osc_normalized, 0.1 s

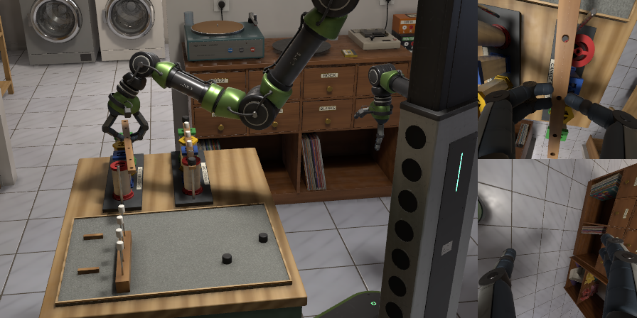R 384 -303 820, 50 -14 -86, 83 -22 51, 126, tips 0 -75 146, 12 74 147, -12 74 147. L 532 590 982, -3 -1 -100, 44 90 -2, 14, tips 0 18 128, 12 -13 130, -12 -13 130. Base. Camera -963 1337 1717, 71 -55 -44, -62 -79 -1

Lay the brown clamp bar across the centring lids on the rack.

[0.000, 0.000, 0.000, 0.000, 0.000, 0.000, -1.00, 0.000, 0.000, 0.000, 0.000, 0.000, 0.000, 0.000, 0.000, 0.000, 0.105, -0.024, -0.006, -0.003, 0.003, -0.031, 1.00, 0.000, 0.000, 0.000, 0.000, 0.000, 0.000, 0.000, 0.000, 0.000, 0.000, 0.000, 0.000]
